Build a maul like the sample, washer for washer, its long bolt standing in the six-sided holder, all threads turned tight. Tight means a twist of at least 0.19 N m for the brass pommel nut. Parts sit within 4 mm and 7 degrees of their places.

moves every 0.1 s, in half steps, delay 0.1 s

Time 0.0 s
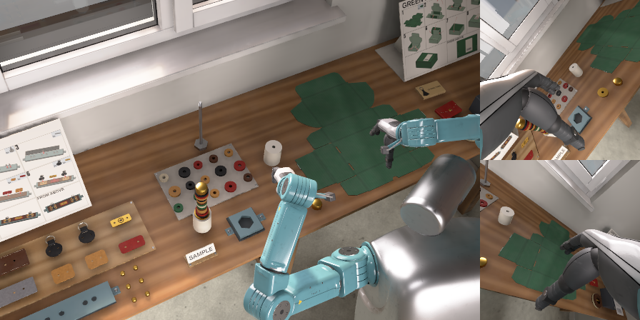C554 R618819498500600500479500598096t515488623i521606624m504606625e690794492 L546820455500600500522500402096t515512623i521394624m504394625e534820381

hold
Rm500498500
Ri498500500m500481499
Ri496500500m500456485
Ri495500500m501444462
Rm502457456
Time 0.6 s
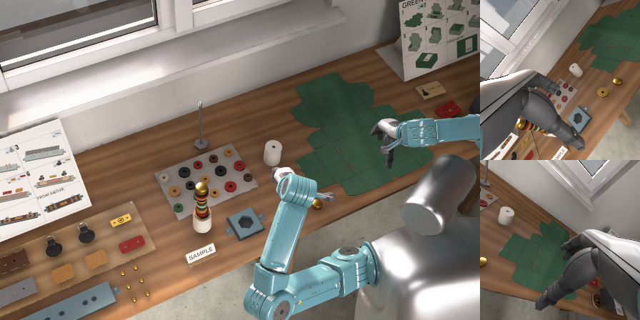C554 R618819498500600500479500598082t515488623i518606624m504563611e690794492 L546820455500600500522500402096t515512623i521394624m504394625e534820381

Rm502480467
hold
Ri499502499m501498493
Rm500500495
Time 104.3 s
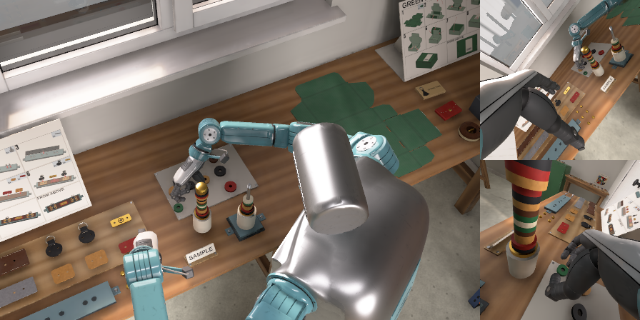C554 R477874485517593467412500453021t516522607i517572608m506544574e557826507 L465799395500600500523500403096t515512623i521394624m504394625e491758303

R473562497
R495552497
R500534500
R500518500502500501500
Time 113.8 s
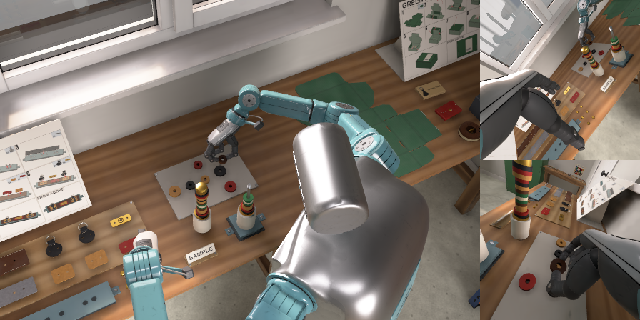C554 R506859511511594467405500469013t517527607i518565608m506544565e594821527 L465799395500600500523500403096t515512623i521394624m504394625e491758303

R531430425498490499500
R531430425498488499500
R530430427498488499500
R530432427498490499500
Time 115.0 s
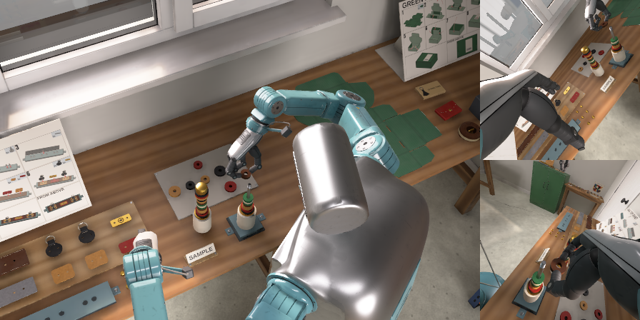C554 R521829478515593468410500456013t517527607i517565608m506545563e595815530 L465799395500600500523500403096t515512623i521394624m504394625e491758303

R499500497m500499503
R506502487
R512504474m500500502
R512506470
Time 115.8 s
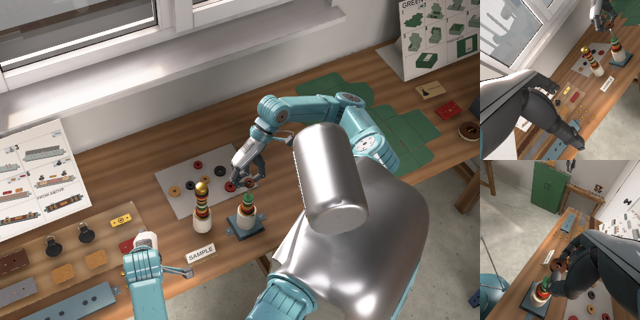C554 R524832472516593468410500456013t517527607i518565608m506544566e596817529 L465799395500600500523500403096t515512623i521394624m504394625e491758303

R500540500
R500556500
R500562500
R500552500
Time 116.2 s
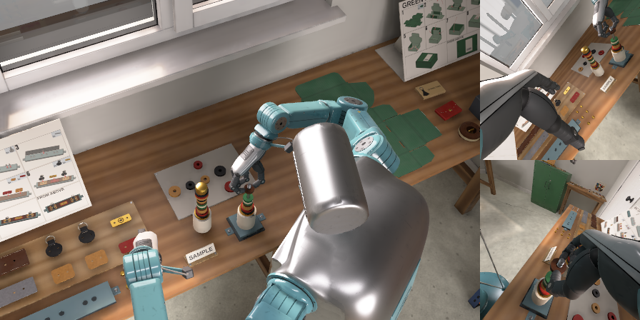C554 R524842472516593468410500456013t517527607i518565608m506544566e599821527 L465799395500600500523500403096t515512623i521394624m504394625e491758303

R500536500
R500518500
hold
hold
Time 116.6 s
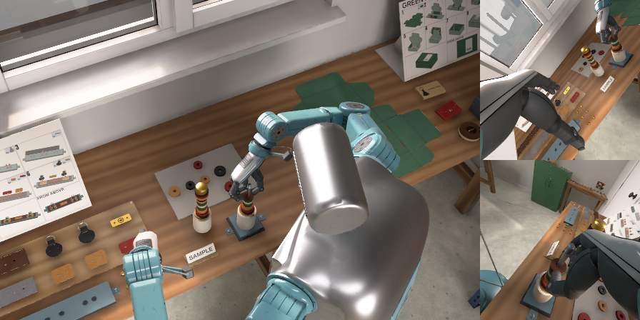C554 R524848472516593468410500456013t517527607i518565608m506544566e601822526 L465799395500600500523500403096t515512623i521394624m504394625e491758303

hold
R499500502i500498499
R497500505t501500500i500499500
R491498518t500499500i500501500
R484496533t500498500i500502500
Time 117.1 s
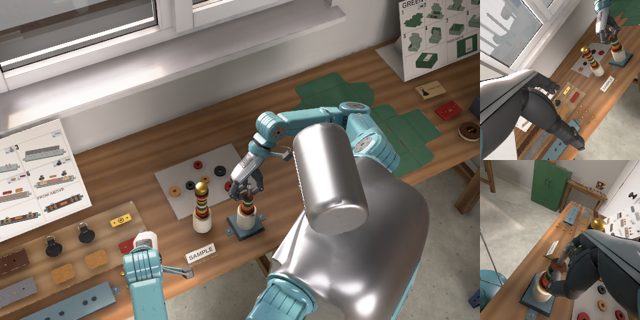C554 R523848473516593468410500456014t518526607i518566609m506544566e601822527 L465799395500600500523500403096t515512623i521394624m504394625e491758303

R473502554500508500500t499497500i500502500
R464508565500518500500t499496500i500504500m500500501
R461516561500528500500i499505500m500499504
R464522548500534500500i499504499m500500505
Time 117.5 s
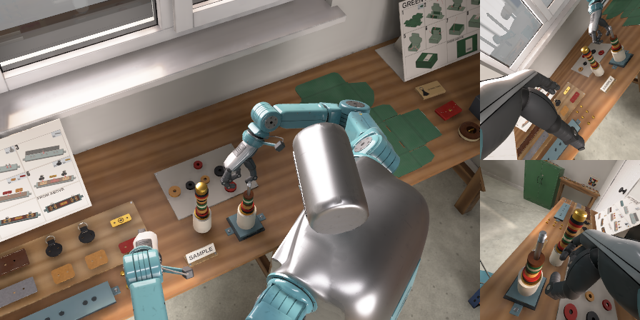C554 R516849485512593466406500467020t517522607i518570609m506544567e600821527 L465799395500600500523500403096t515512623i521394624m504394625e491758303

R468526539500536500500m500500506
R471526534500536500500m500500504
R471526534502536501500m500499503e504504498
R471526534502538501500
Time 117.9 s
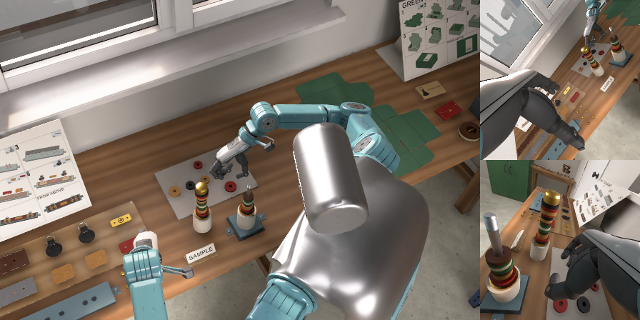C554 R509855493503593464400500492021t517522607i517572608m506544573e601823526 L465799395500600500523500403096t515512623i521394624m504394625e491758303

R471526534500538500500m500500501
R470526533500536500500
R470526533502536501500
R470526533502536501500
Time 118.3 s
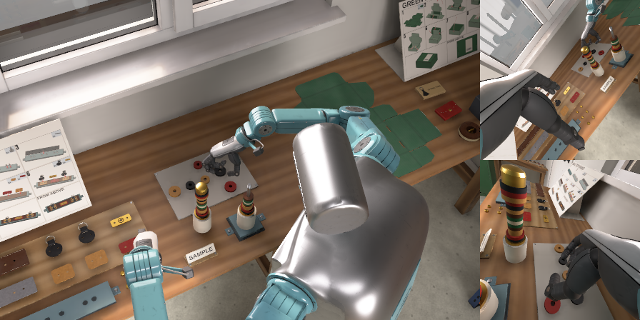C554 R502860500493593465402500519022t517522607i517572608m506544574e601826524 L465799395500600500523500403096t515512623i521394624m504394625e491759303

R471526534500536500500
R471526534500536500500
R470528533500538500500
R470534533502536501500
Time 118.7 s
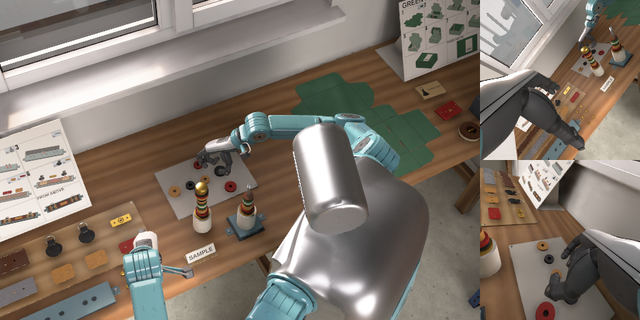C554 R495866507484593467411500545022t517522607i517572608m506544574e597831521 L465799395500600500523500403096t515512623i521394624m504394625e491759303

R474556526502528501500
R479576518500520500500
R488576507500512500500
R497564501
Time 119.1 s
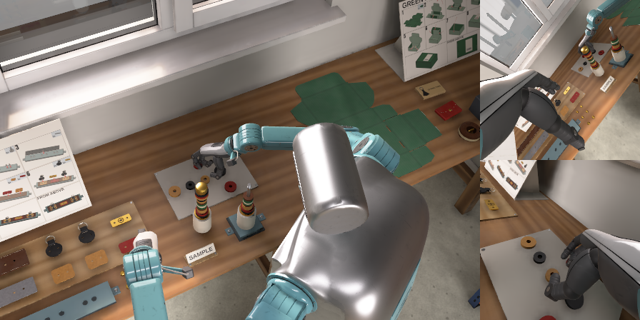C554 R491878511479593470418501558022t517522607i517572608m506544574e595835516 L465799395500600500523500403096t515512623i521394624m504394625e491758303

R501546498
R500530500
R498514499
hold
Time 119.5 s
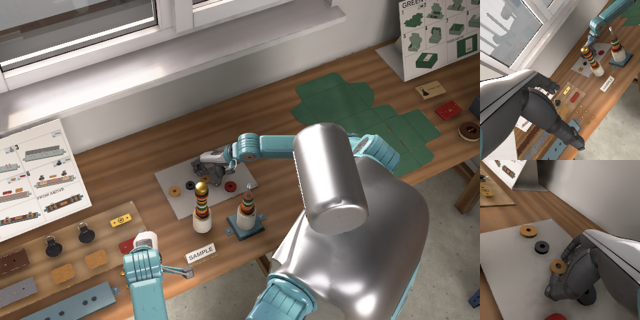C554 R491887511479593471419500559022t517522607i517572608m506544574e594839512 L465799395500600500523500403096t515512623i521394624m504394625e491759303

hold
R502500501
hold
hold
Rt500505500i500495500
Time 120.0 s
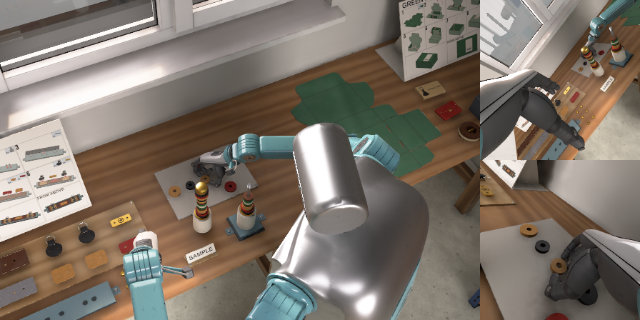C554 R491887511479593471419500559022t517522607i517572608m506544574e594839512 L465799395500600500523500403096t515512623i521394624m504394625e491759303

hold
hold
Ri500495500
Rt500502500i500495500
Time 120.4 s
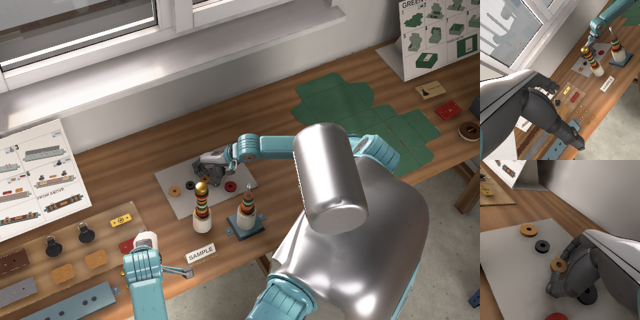C554 R491887511479593471419500559015t517526607i517567608m506544574e594839512 L465799395500600500523500403096t515512623i521394624m504394625e491759303

Rt500498499i500499499
Rt500501498i500498498m500500498
Rt500504498i501496498m500500497
R500492500m500500497
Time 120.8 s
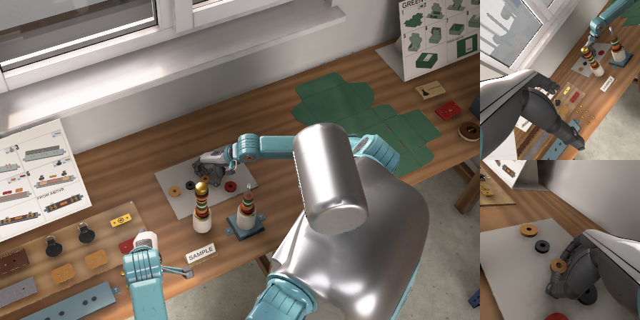C554 R491887511479593471419500559014t517526606i517566607m506544572e594839512 L465799395500600500523500403096t515512623i521394624m504394625e491759303

R501474498t501505499i501495499m500500497
R507454493500492500500i501494498m500500497
R516436482500482500500t501505498m500500497
R525430476501474498500m500500497e519462538
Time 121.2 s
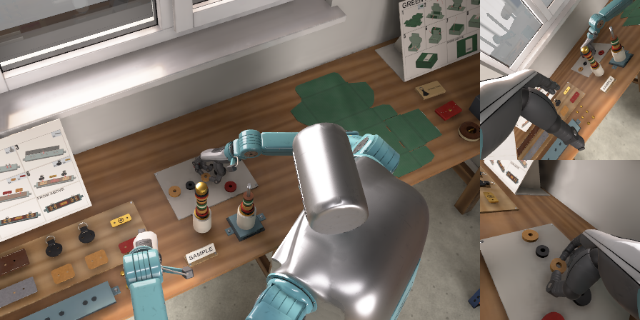C554 R493878509480593470416500554013t517527606i518566608m506544569e596836516 L465799395500600500523500403096t515512623i521394624m504394625e491759303

R529434469500468500500t500505498m500500497e521458537
R534440465500464500500
R535442463498464499500m500500497
R534442465498464499500
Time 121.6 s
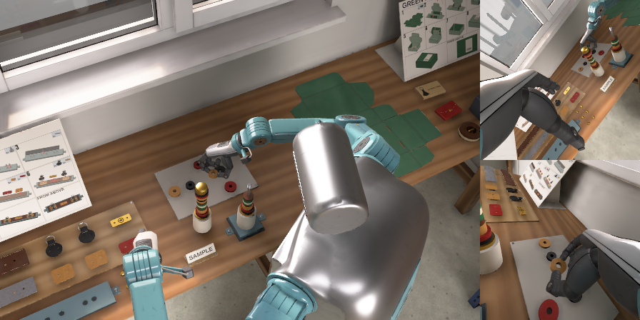C554 R500865502488593466405500532013t517527606i518566608m506544566e600828523 L465799395500600500523500403096t515512623i521394624m504394625e491758303

R531442465498462499500
R531442465500462500500i501493498m500501498
R534444465500464500500
R534444465498464499500
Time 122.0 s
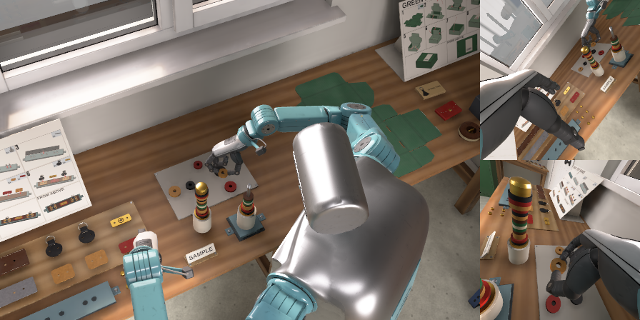C554 R507853495498594465400499506013t517527606i518566608m506545563e602821527 L465799395500600500523500403096t515512623i521394624m504394625e491758303

R533442464498464499500
R533442464500464500500
R533442464500464500500
R533442464498466499500
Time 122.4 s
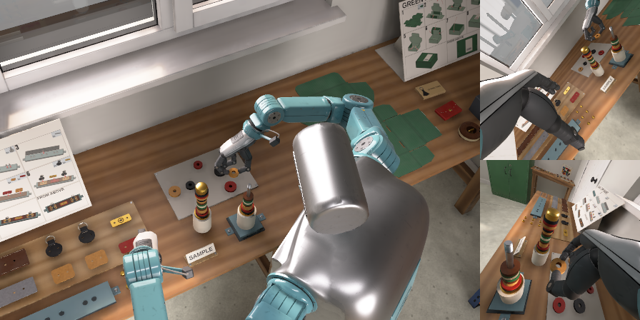C554 R515840487507594465402499479013t517527607i518566608m506545563e601816530 L465799395500600500523500403096t515512623i521394624m504394625e491758303

R532444461498468499500
R528452463498476499500
R519466470500486500500
R510482480
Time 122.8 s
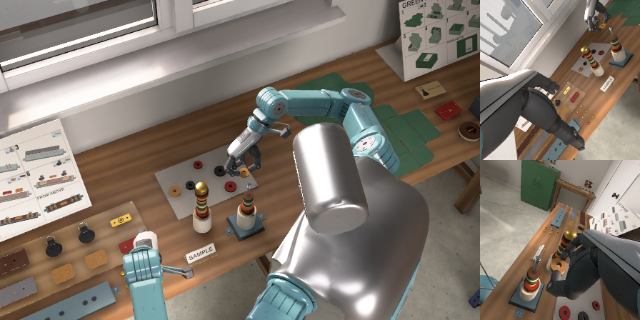C554 R521830480513594467407499463013t517527607i518566608m506545563e598813531 L465799395500600500523500403096t515512623i521394624m504394625e491758303

R504494490
hold
R500500500
hold
R504500490
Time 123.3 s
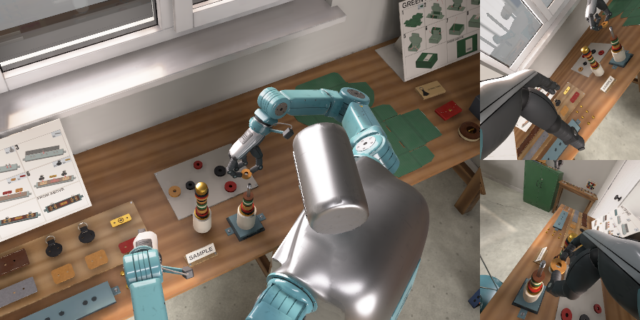C554 R521830479513593467407500462013t517527607i518566608m506545563e598813531 L465799395500600500523500403096t515512623i521394624m504394625e491758303

R509502475
R511506467
R509510470
R506516480
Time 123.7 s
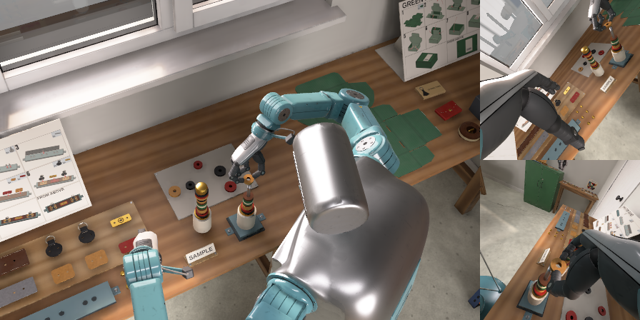C554 R523831473513594467407500462013t517527607i518566608m506545563e597814531 L465799395500600500523500403096t515512623i521394624m504394625e491758303

R504522490
R501536498498500499500
R499556502
R500562500
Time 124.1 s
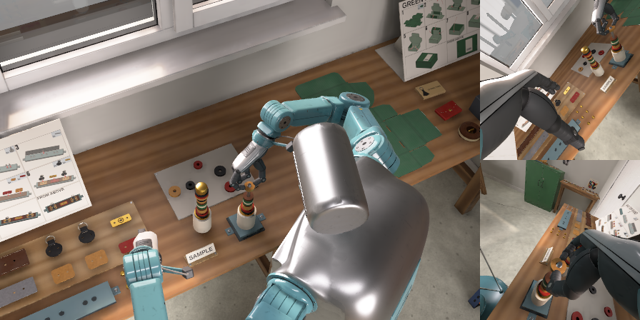C554 R524838472513593466407500462013t517527607i518566608m506545563e600817529 L465799395500600500523500403096t515512623i521394624m504394625e491758303

R500552500
R500532500
R500514500
hold
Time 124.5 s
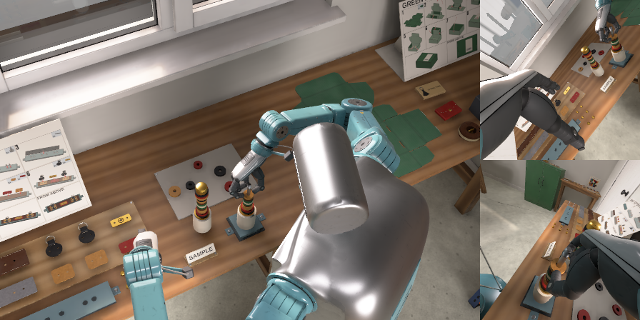C554 R524846472513593466407500462013t517527607i518566608m506545563e602820528 L465799395500600500523500403096t515512623i521394624m504394625e491758303

hold
R499500502t501503499i501495498
R498498506t500501499i500498499
R494498517t500499500i500501500
R487498532
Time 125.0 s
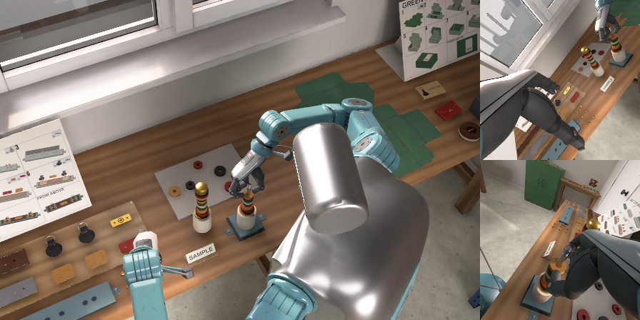C554 R523846473513593466407500462014t518527607i517566608m506545563e602820528 L465799395500600500523500403096t515512623i521394624m504394625e491758303

R471504553500502500500t499497500i500502500
R456512565t499497500i500503500
R442532561500506500500t499496500i499506500m500499505
R432548551502508501500m500499506
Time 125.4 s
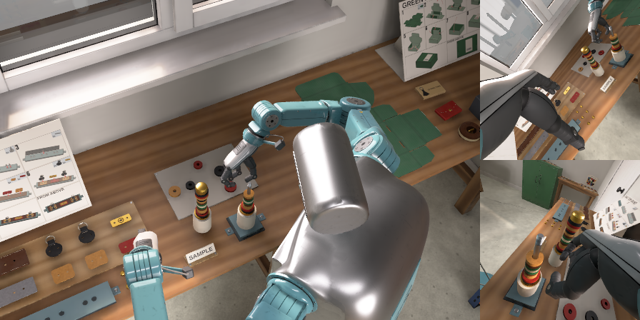C554 R516848484513593466407500463018t517524607i518569608m506545563e600819528 L465799395500600500523500403096t515512623i521394624m504394625e491758303

R427556544502510501500i499503499m500500506
R425558543500510500500m500500506
R425560543500510500500m500500506
R427558544502510501500
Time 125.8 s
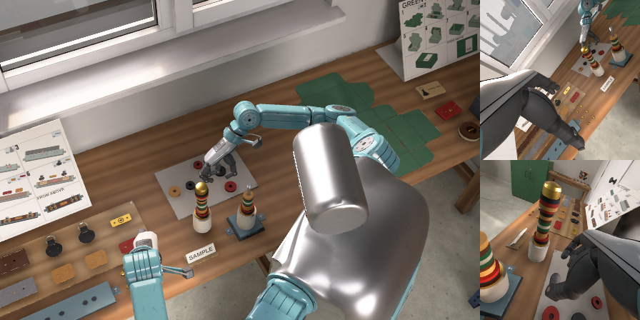C554 R499861495511593465404500471022t516522607i517573608m506544572e587825524 L465799395500600500523500403096t515512623i521394624m504394625e491758303

R428558542502510501500
R428560542502510501500
R430562539502508501500
R439564532502508501500
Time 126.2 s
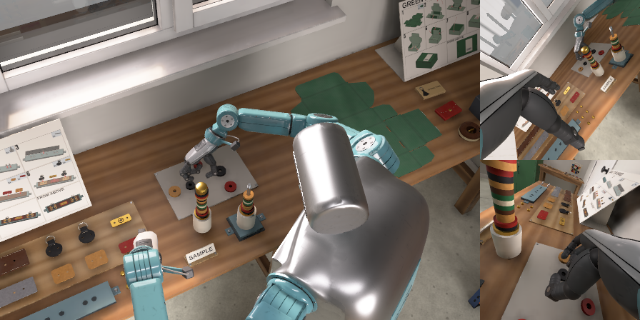C554 R486872502509593464403500476022t516522607i517573607m506544574e577827519 L465799395500600500523500403096t515512623i521394624m504394625e491758303

R462560519
R487556506
R498542499
R500530500
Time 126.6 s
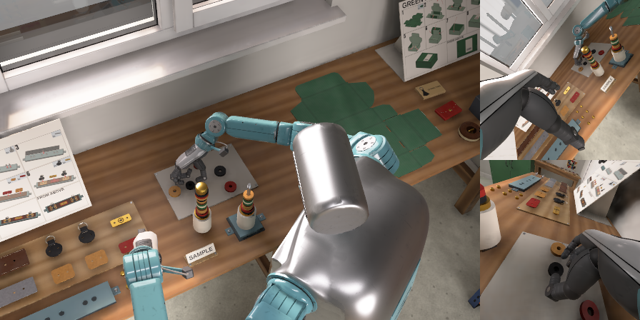C554 R479885506508593464402500479022t516522607i517573607m506544574e566829512 L465799395500600500523500403096t515512623i521394624m504394625e491758303

R498516499
R500506500
hold
hold
Rt501505500i501495500
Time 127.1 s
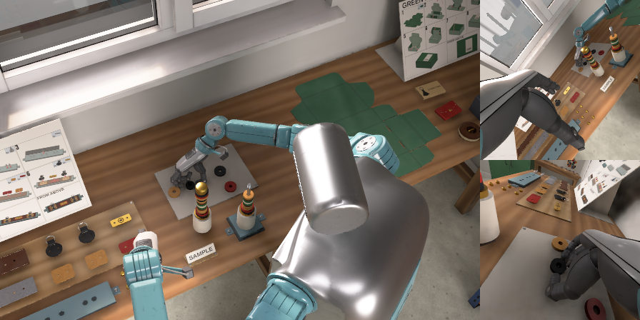C554 R479887506507593465402500479022t516522606i517573607m506544574e566829511 L465799395500600500523500403096t515512623i521394624m504394625e491758303

hold
hold
Ri500495500
Ri500495500
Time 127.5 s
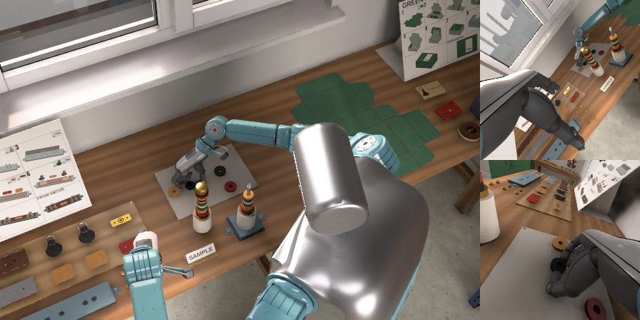C554 R479887506508593465402500479015t517526606i517568607m506544574e566829511 L465799395500600500523500403096t515512623i521394624m504394625e491758303

Rt499497500i499500500
Rt499500499i500499499m500500499
Rt500503498i501497498m500500497
Rt500506498i501494498
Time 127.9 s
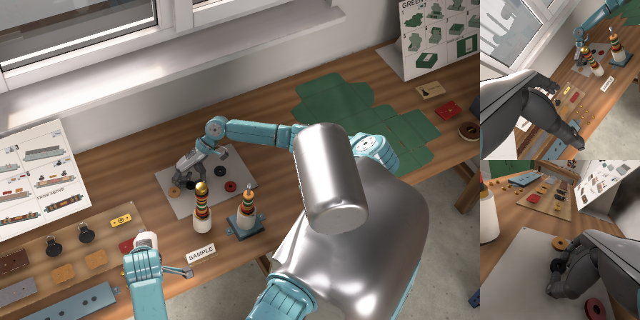C554 R479887506508593465402500479015t517526606i517566607m506544573e566829511 L465799395500600500523500403096t515512623i521394624m504394625e491758303

Rm500500497
R500490500m500500497
R501472498t500502500i500497499m500500497
R512448493502498501500t500501500m500500497
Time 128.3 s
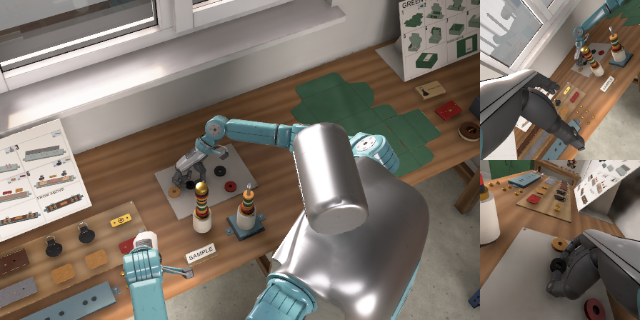C554 R479884505507593465402500479013t517527606i517566608m506544569e567829512 L465799395500600500523500403096t515512623i521394624m504394625e491758303

R531428482500496500500m500500497e545486538
R549420472500492500500
R559418464500488500500t500502499
R566420459498488499500i501496499m500500498
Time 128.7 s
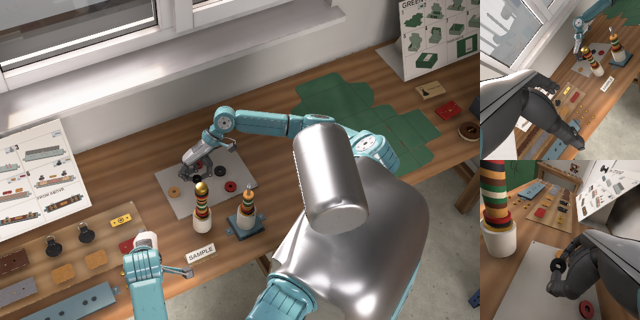C554 R488869500509594466403499474013t517527607i517566608m506544566e578826520 L465799395500600500523500403096t515512623i521394624m504394625e491758303

R567420457498488499500t500503498i501495498m500501498
R567420457498488499500t500504498i501494498m500501498
R566420459498486499500m500501498
R566420459498486499500
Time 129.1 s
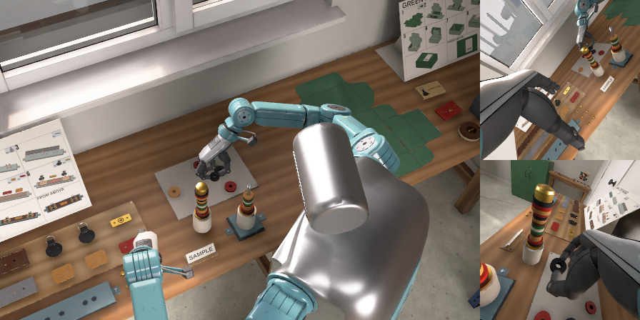C554 R503852491512594467406500466013t517527606i518566608m506545564e588822526 L465799395500600500523500403096t515512623i521394624m504394625e491758303

R566420459498488499500
R563420460498488499500
R559424459498488499500
R548440462498492499500
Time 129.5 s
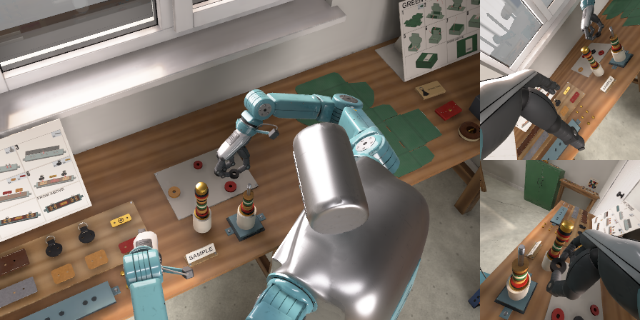C554 R516835483514594468409500458013t517527606i517566608m506545563e594816530 L465799395500600500523500403096t515512623i521394624m504394625e491758303

R532460468498496499500
R516478479
R505490492
Rt500502499i501495498
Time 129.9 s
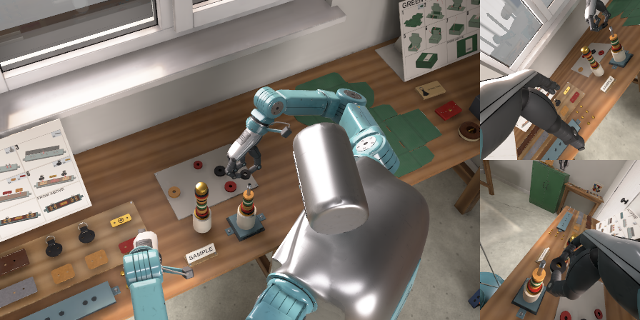C554 R521830478515594468410500456013t517527606i517566608m506545563e595814531 L465799395500600500523500403096t515512623i521394624m504394625e491758303

Rt500501499i500497499m500500501
Rm500499502
R503502492m500499503
R510502478
R515506469
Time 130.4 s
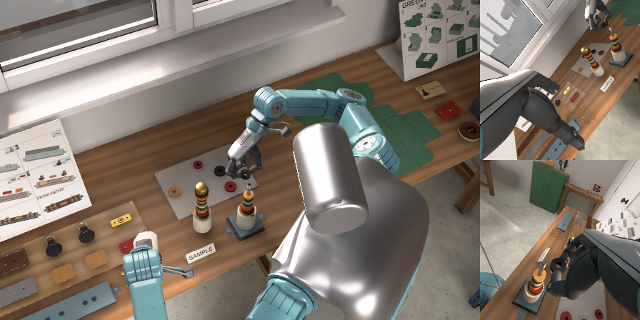C554 R521830477515593468410500456013t517527606i517566608m506544565e595814531 L465799395500600500523500403096t515512623i521394624m504394625e491758303

R514508471
R509512482
R504518490
R501532498
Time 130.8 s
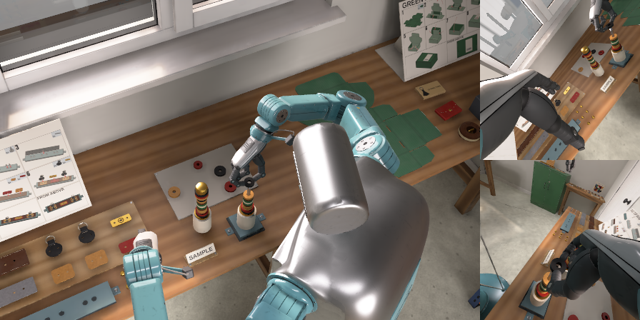C554 R524832472515593468410500456013t517527606i517566608m506544566e596816530 L465799395500600500523500403096t515512623i521394624m504394625e491758303

R500550500
R499554502
R500546500
R500528500
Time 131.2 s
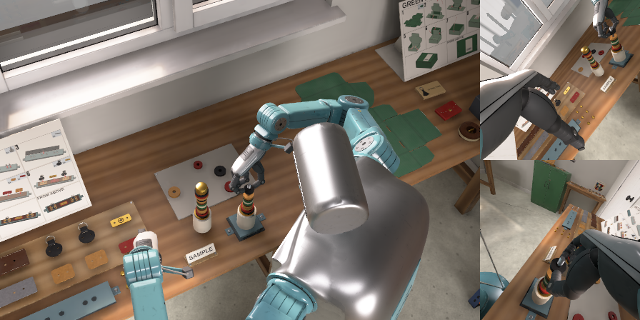C554 R524840472516593468410500456013t517527606i517566608m506544566e599819529 L465799395500600500523500403096t515512623i521394624m504394625e491758303

R500512500
hold
hold
R499500502m500500501
R497500505t500501500i500499500m500500501
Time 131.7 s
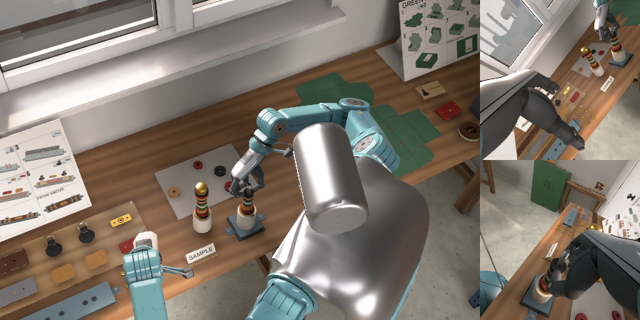C554 R524844472515593468410500456013t517527606i517566608m506544566e600820528 L465799395500600500523500403096t515512623i521394624m504394625e491758303

R491498518t500499500i500501500m500500499
R482498536t500498500m500500499
R469506561500502500500t500497500i500502500
R455518578500506500500t499497500i499503500m500500501
